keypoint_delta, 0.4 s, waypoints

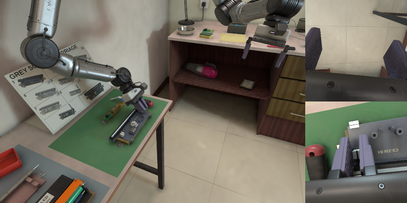R -70 572 726, 52 82 -25, -43 0 -90, 13. L 356 298 624, -24 94 -23, -84 -8 54, 94. Base. Camera 621, -2 60 80, 100 4 0

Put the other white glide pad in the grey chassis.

R500505500495501489505501511 L500500500 B500500500
